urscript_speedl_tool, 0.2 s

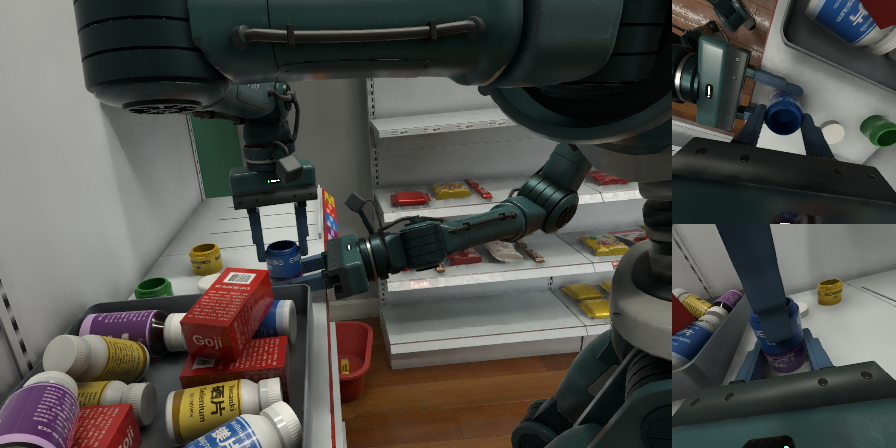R -104 304 613, -98 17 -4, -4 0 100, 48. L -98 255 614, 0 100 0, -98 0 -18, 49. Base. Camera 1202, -3 34 94, 100 8 0

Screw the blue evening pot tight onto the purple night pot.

speedl(in_tool([0.000, 0.000, 0.000, 0.00, 0.00, 0.00]), a=5) # right
rq_move(166) # right
speedl(in_tool([0.000, 0.000, 0.000, 0.04, -0.03, -0.02]), a=5) # left
rq_move(110) # left
set_base([0.000, 0.000, 0.00])
